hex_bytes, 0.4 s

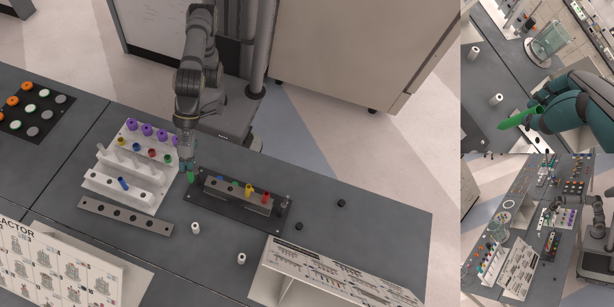R -91 753 407, 0 100 0, -18 0 -98, 9, tips 14 32 105, 19 53 104, 3 53 103. Base. Camera 990, 2 86 50, 100 -2 0

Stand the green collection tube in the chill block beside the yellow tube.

BC175C9837FD7ED6C4FFF800800800800800800800800800800800800
